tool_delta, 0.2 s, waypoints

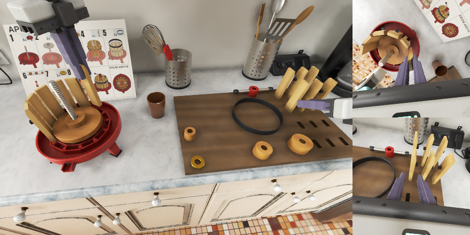R 440 363 411, -9 61 79, 99 0 11, 34. L -251 233 389, 0 100 0, 41 0 91, 11. Base. Head 1 46. Camera 456, 0 72 69, 100 0 0

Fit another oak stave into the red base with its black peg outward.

R505500529 L508499515500500500489 B500500500 E500499
